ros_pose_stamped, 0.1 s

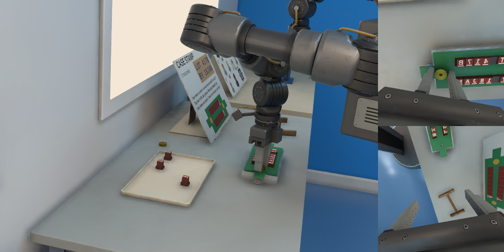R 439 -200 253, 0 0 -100, 93 37 0, 104. L 349 128 47, 0 0 -100, 10 -100 0, 33. Camera -222 1287 561, 55 -77 -31, -80 -60 7
right_pose: {position: {x: 0.4394, y: -0.1999, z: 0.2529}, orientation: {x: 0.559, y: 0.829, z: 0.002, w: 0.001}}
right_gripper: {position: 0.1044}
left_pose: {position: {x: 0.3493, y: 0.1282, z: 0.0468}, orientation: {x: 0.999, y: 0.048, z: 0.000, w: 0.002}}
left_gripper: {position: 0.0325}

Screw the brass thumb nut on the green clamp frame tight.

right_pose: {position: {x: 0.4393, y: -0.1997, z: 0.2524}, orientation: {x: 0.559, y: 0.829, z: 0.002, w: 0.001}}
left_pose: {position: {x: 0.3495, y: 0.1280, z: 0.0465}, orientation: {x: 0.945, y: 0.326, z: -0.002, w: -0.002}}
